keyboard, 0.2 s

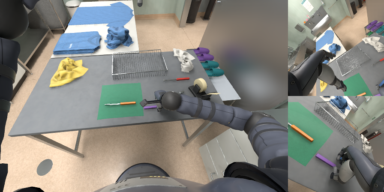R 75 573 350, 0 100 0, -11 0 99, 13, tips 17 27 107, 17 67 108, 7 44 74, -10 41 66, -21 39 60. L -18 127 488, 0 100 0, 10 0 -99, 96, tips 15 12 123, 21 -106 124, 4 -106 125, -13 -107 122, -28 -104 102. Base. Head -6 54. Camera 1437, 0 81 58, 100 0 0

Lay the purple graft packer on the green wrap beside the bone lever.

R> a1 f6
